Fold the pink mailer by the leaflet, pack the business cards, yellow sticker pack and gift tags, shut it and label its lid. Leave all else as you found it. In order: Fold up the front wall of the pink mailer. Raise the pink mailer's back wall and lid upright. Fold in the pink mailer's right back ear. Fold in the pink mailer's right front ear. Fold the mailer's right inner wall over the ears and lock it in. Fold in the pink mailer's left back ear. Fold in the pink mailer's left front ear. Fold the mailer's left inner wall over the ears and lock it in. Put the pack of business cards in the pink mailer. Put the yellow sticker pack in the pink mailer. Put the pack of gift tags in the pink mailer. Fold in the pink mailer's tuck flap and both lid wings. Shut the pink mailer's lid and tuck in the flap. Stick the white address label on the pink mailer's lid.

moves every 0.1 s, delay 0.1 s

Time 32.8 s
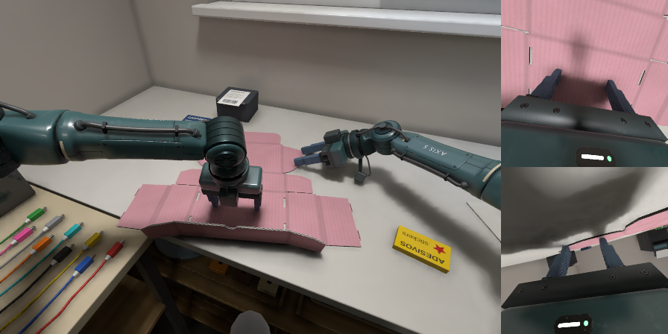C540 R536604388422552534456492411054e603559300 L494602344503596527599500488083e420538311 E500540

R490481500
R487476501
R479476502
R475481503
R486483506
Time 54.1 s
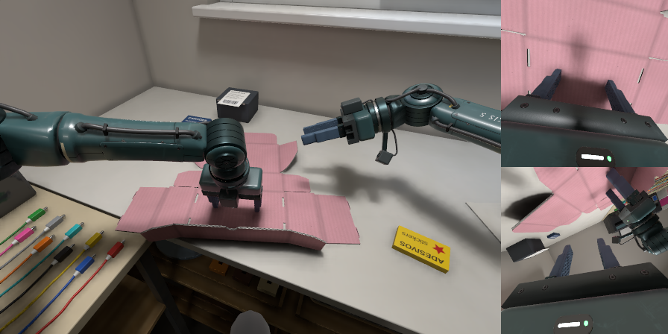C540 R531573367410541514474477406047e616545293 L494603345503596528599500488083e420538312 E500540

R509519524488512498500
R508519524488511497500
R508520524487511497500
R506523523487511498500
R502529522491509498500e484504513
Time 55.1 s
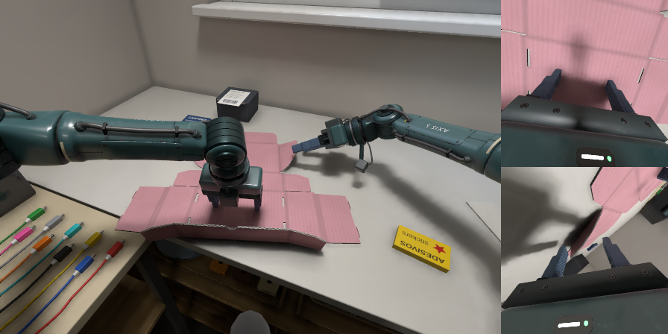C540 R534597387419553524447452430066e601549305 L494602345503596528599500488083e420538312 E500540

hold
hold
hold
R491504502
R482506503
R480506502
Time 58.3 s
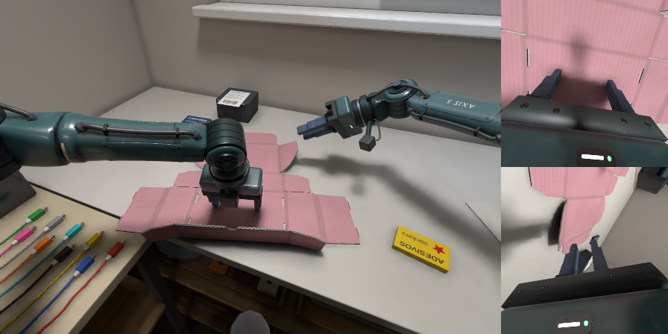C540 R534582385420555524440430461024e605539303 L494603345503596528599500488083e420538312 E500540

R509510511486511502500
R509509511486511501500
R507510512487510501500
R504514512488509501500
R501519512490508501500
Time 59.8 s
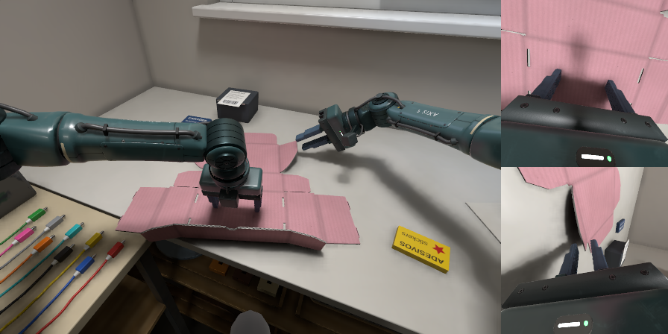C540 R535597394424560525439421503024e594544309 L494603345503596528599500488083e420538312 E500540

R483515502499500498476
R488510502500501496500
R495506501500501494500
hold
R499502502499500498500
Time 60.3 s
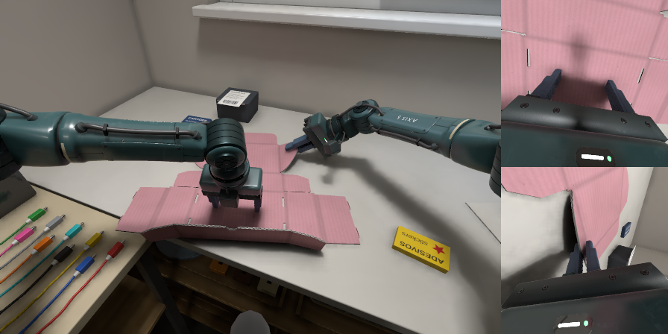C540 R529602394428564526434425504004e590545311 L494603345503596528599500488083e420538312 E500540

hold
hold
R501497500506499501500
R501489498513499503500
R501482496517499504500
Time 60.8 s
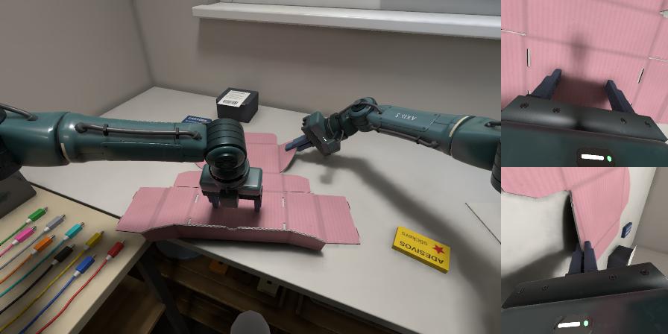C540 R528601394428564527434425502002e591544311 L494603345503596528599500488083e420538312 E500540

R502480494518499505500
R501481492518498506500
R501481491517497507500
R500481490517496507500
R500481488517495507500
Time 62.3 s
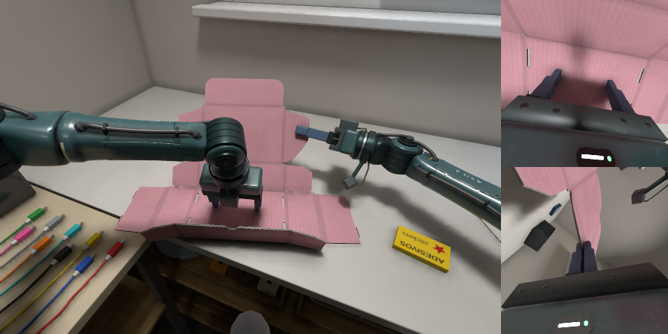C540 R529573375409498542465449421002e614570287 L494602345503596528599500488083e420538312 E500540

R498492477517490502500
R497493477517490501500
R497495477517490500500
R497496476517490500500
R497497476517489499500
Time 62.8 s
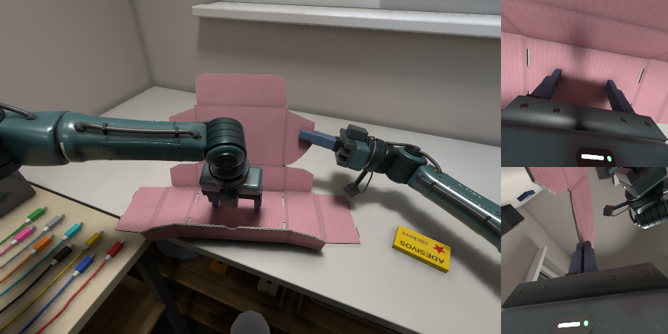C540 R528569364405483526478478405002e613577282 L494602345503596528599500488083e420538312 E500540

R497499477515489499500
R497500482512489498500
R497500487508490498500
R497500493503493498500
hold
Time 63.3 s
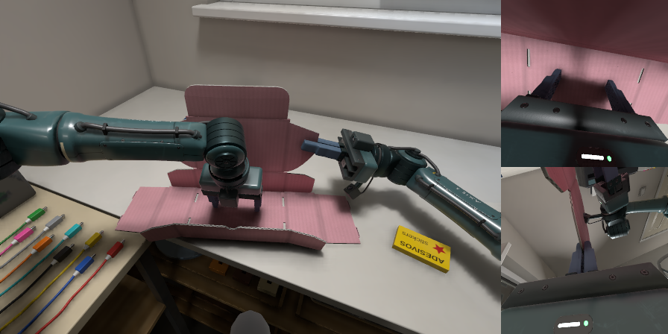C540 R528568354402479505494504400002e611579282 L494602345503596528599500488083e420538312 E500540

hold
hold
R498501507496500499500e500495505
R498502514494502499500e498495507 L500513501
R499503518495504499500e497497506 L500502501
R499505517496505499500 L497490499499499500483
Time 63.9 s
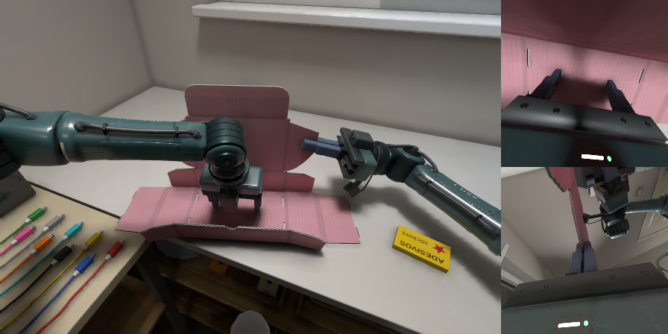C540 R528568356402479505494502400002e610578284 L494602345503596528599500488083e420538312 E500540

R499506514496505499500 L480482492496494497500
R499506510497505499500 L463481485493489495471
L457486487490488493500e455495478
L462489491489488491500
L465490494488488490500
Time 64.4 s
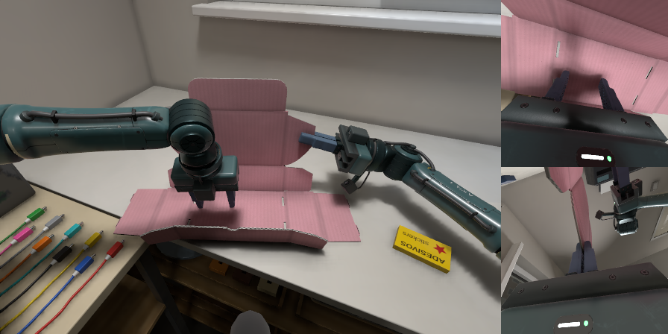C540 R528569361403479513487497401002e610578285 L482595340506598519600494501052e407535305 E500540

L464491495488488490500
L464491497488489490500
L466492499488489490500
L472495501488488490500
L478498504488488490500
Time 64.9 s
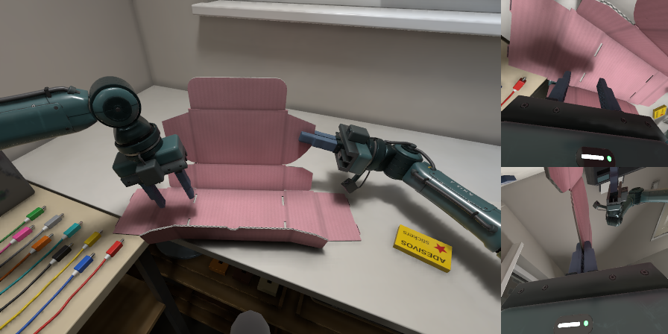C540 R528568361403479514487497401002e610578285 L463590337523597501594477525050e390537292 E500540

L483499506488489490500
L485499507489489491500e494503493
L486500507489489491500e495502494
L486500508488488490500
L487501508488488490500
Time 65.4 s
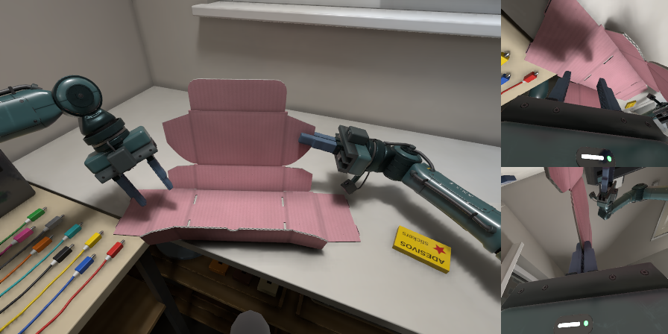C540 R528569361403479514487497401002e609578284 L454589339540591489583469547050e385541286 E500540

L487500509488488490500
L488501510489489490500
L490501510489489490500
L493502511488489490500
L494502512488488490500
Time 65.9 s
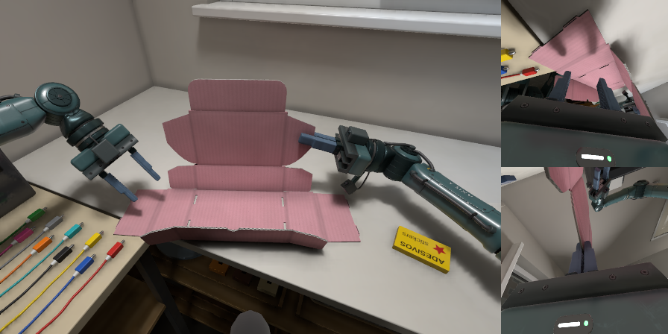C540 R528569361403479514487497401002e609579285 L447589344561577481563468571050e384545286 E500540

L497502514488488491500
L499502515489488491500
L501503516489489490500
L503504516489489490500
L504503517488488490500
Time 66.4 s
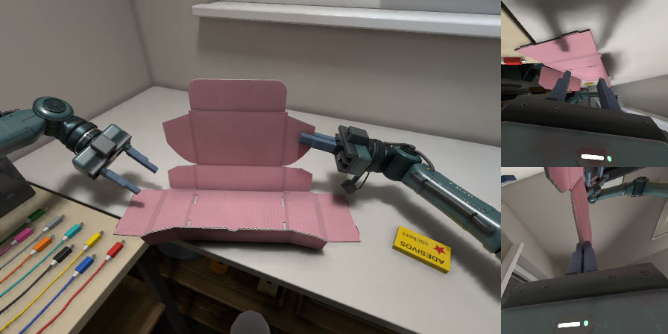C540 R528569361403479514487497401002e609579285 L446590352578560481540476588050e388550289 E500540

L503503517488488490500
L503503517489488490500e511518508
L503503518489488490500e512522505
L503504517488489490500e514522505
L503503516489489491500e513520504
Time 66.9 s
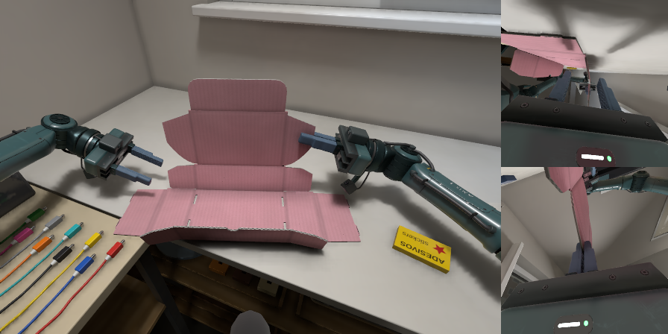C540 R528569361403479514487497401002e609578285 L447591361591540488517491598050e394558293 E500540

L502502510493493494500
hold
hold
hold
L520497497500498500500e495508493
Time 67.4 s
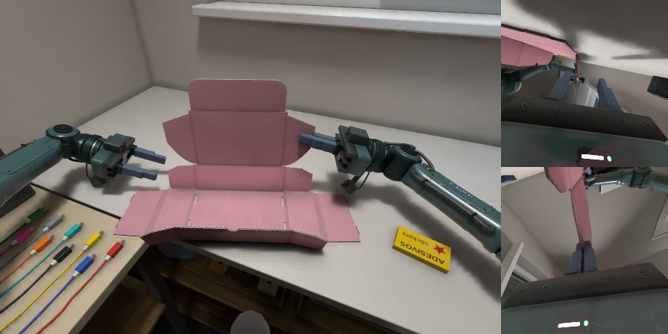C540 R528569361403479514487497401002e609579285 L448592365595530494507500600050e398564294 E500540

L539494495500497500492
L548494495
L546498498501499500477
L539500499
R500505500 L530500497500500500460
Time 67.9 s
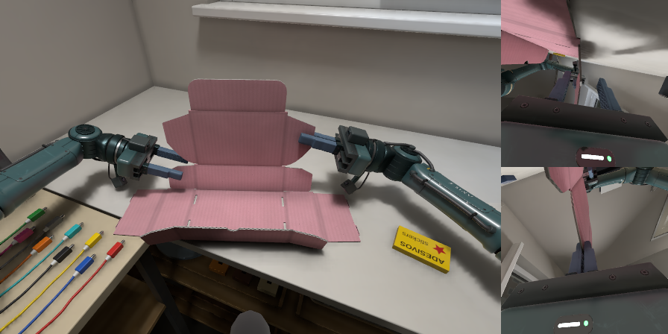C540 R528569361403479514487497401002e609579285 L466590363595531496504500600050e397567292 E500540

R500504493 L516499491500500500460
R500503486500500499540 L506499486500500500461
R500504488499500499540 L500499489
R501503496499500499540
R501500500500500500532
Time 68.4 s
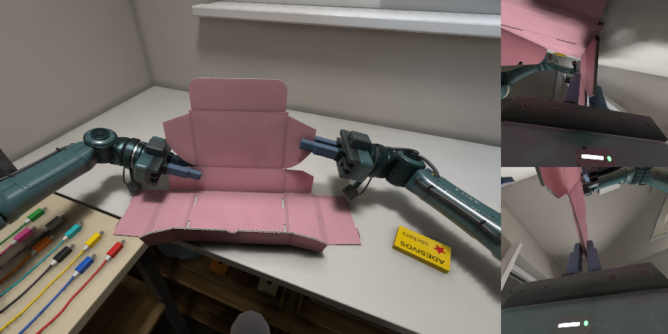C540 R528570357403479514486497401015e612579281 L474590359595531497504500600012e396569290 E500540

hold
hold
hold
hold
R503501501
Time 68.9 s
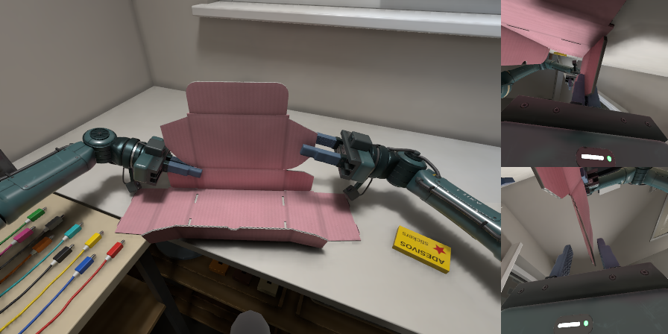C540 R528570357403479514486497401047e612579281 L474590359595531496504500600003e396569290 E500540

R520501501
R537502503500500499500
R535508510500499493500
R521513517499498487500
R510518521499498483500
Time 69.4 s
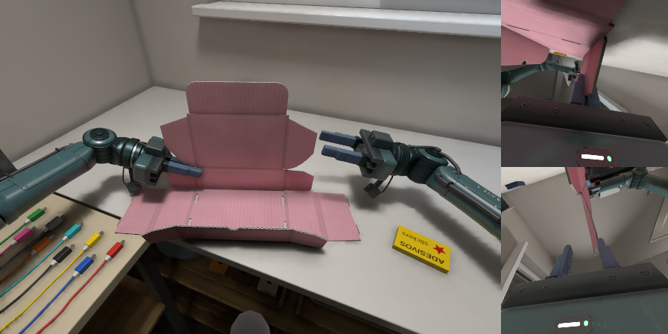C540 R540572360402486513487498401047e615576280 L474590359595530496504500600003e396569290 E500540

R504522522499498482500
R498525518499497483500
R493527513499497483500
R490529507500498482500
R487530503500498482500
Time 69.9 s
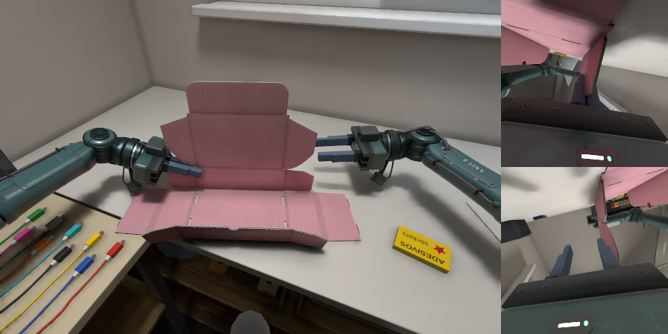C540 R540585368402517508492499400047e610569291 L474590359595531496504500600003e396569290 E500540

R485531501499498482500
R486530501499498483500
R489525501500498486500
R491518501500499490500
R495509501500500494500
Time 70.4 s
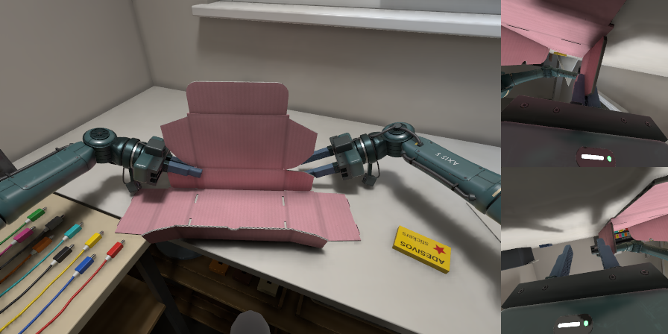C540 R534599369410544504496500400047e606566296 L474590359595531496504500600003e396569290 E500540

R498503500
hold
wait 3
R500500499
R500499498
hold
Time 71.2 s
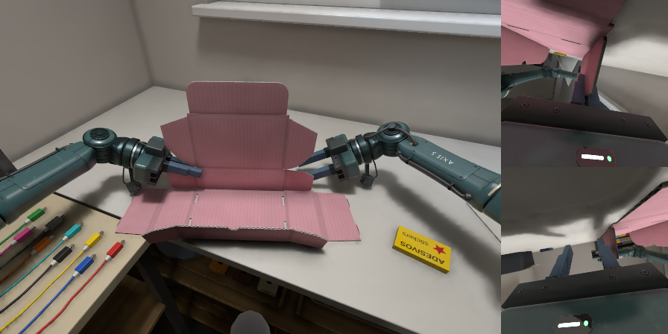C540 R533601369412547504496500400047e605566296 L474590359595531496504500600003e396569290 E500540

hold
hold
R497498484500500506500e512503489
R494497468500500511500
R489498467500500509500
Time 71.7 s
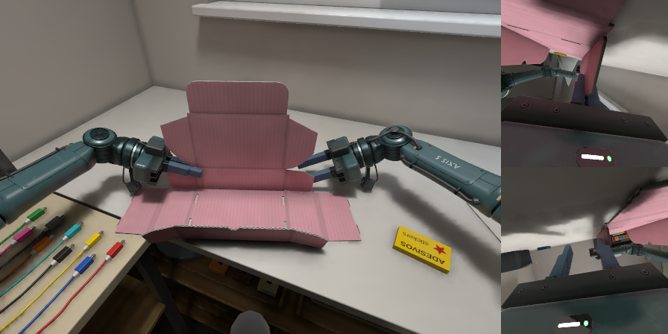C540 R532600364410543504496500400047e607566294 L474589359595531496504500600003e396568290 E500540

R482498476500499504497
R476499485
R475500493500499500489
R477500499
R480500503500500500466
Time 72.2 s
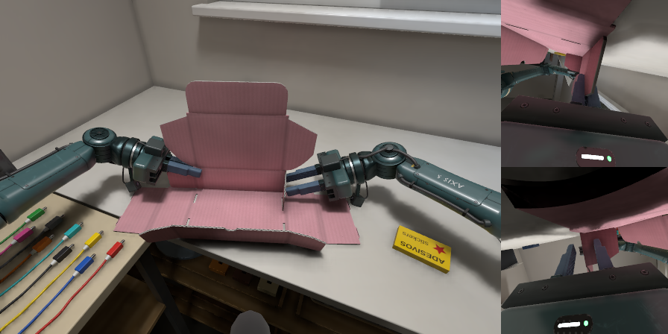C540 R523599355407538503497500400035e611569289 L474589359595530496504500600003e396569290 E500540

R486500502
R494500501
hold
hold
hold
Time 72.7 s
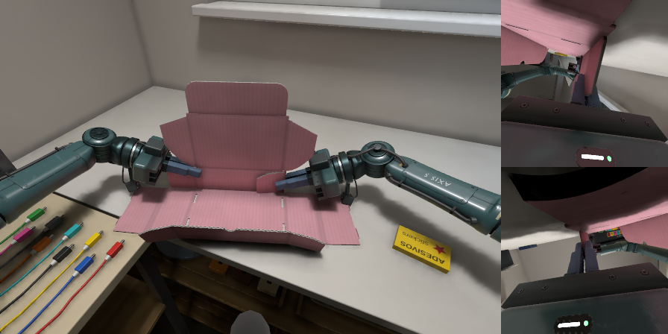C540 R517599356407538503496500400005e609570291 L474589359595531496505500600003e396568290 E500540

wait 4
R499500500500500500510
R498500498500500500509
R498500497500500500513
R502501495
R507501494500500500509
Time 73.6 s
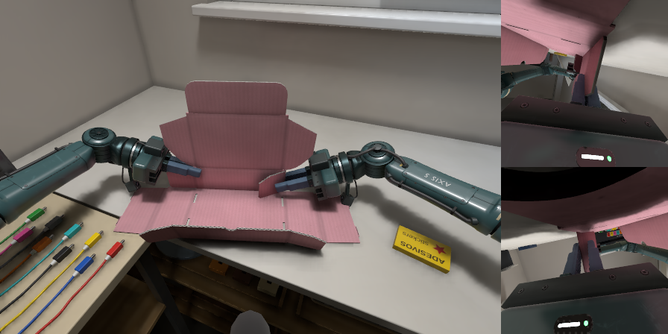C540 R517599355407538503497500400014e609570291 L474589359595530496504500600003e396569290 E500540

R511501495
R514500497500500500511
R515500501
R518499502500500500511
R525497489500500498500
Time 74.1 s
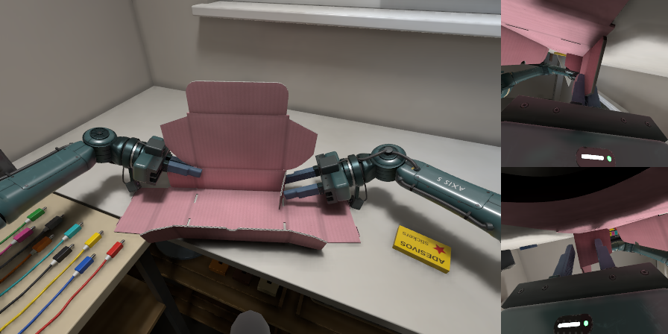C540 R522599353407538503497500400038e612569288 L474589359595531496504500600003e396569290 E500540

R533493474500501496500
R535491465499500495500
R532490463499500495500
R529491460499500495500
R525492456500500495500
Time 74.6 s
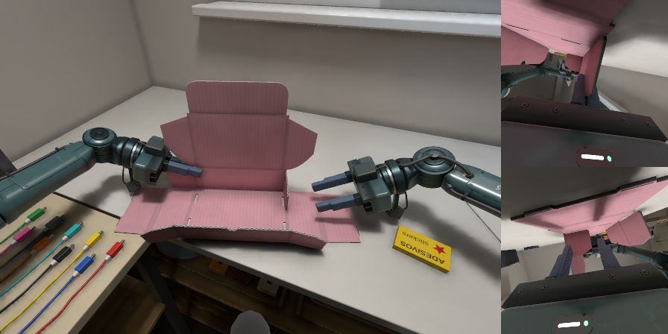C540 R539595341410544504496500400047e625562274 L474589359595531496504500600003e396568290 E500540

R515495453500499495500
R506498450499499494500
R499500450499500495500
R496501450499500495500
R489504454499499495500
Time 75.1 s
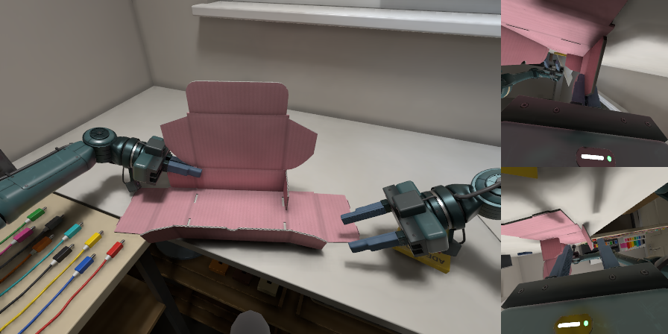C540 R546593316415553504496500400047e636549254 L474589359595531496504500600003e396569290 E500540

R481508460500499496500
R469514477
R462517492
R473512499
R490504500
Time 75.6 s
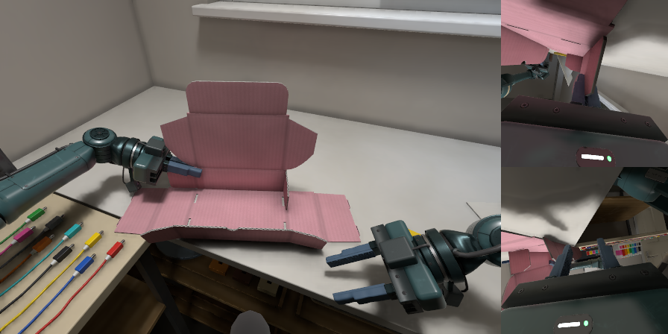C540 R533598300418557503496501400047e636549253 L474589359595531496504500600003e396569290 E500540

hold
hold
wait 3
R501501501
hold
hold
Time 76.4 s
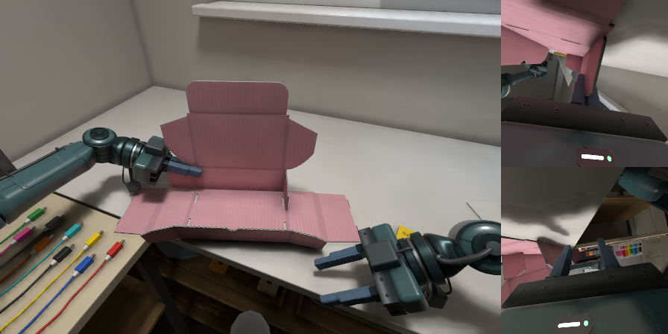C540 R531599300418557503497501400047e635552255 L474589359595531496504500600003e396569290 E500540

hold
R502500522e497503513
R504499542500501500500
R503499547
R500500539
R490501534
